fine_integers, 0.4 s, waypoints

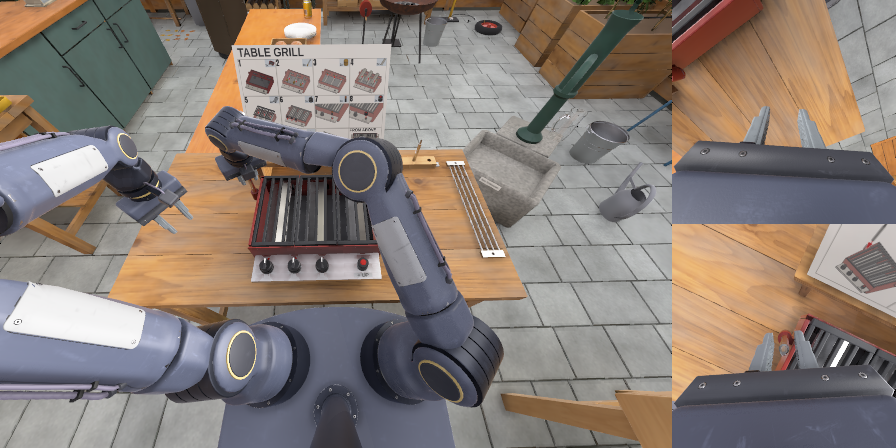R 530 249 980, 28 16 -95, 50 -86 0, 27. L 361 381 1011, 0 0 -100, -83 56 0, 37. Base. Camera 41 1 1504, 53 -1 -85, -2 -100 0
52980,24939,98039,-29138,-7854,-4880,2704,36065,38079,101080,-14746,27736,-35,3718,0,0,0

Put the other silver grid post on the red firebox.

52504,22986,103136,-29053,-7839,-5033,2704,36058,38075,101075,-14740,27729,-19,3718,-5,-8,0
